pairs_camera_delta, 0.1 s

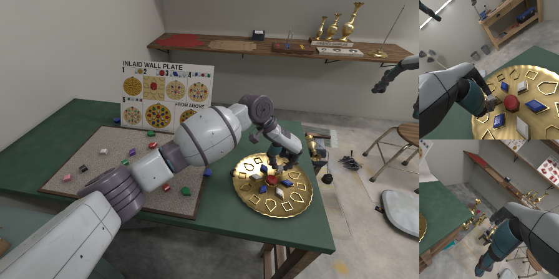R 552 -118 568, 0 74 67, -11 -67 74, 119, tips 21 -13 152, 30 130 154, 6 130 155. L 254 94 692, 4 74 67, -99 -8 15, 6, tips 22 -40 153, 24 -76 154, 9 -56 78. Base. Camera 1433, 0 -74 -67

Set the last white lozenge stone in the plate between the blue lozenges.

R: position x=+0 y=+0 z=+0 thumb thumb_x=+0 thumb_y=+0 thumb_z=+0 | L: position x=+0 y=+2 z=+0 rotation rx=-0.5 ry=-0.3 rz=+0.4 grip=-6 thumb thumb_x=+1 thumb_y=-11 thumb_z=-3 index index_x=+2 index_y=+11 index_z=-3 middle middle_x=+0 middle_y=+0 middle_z=+0
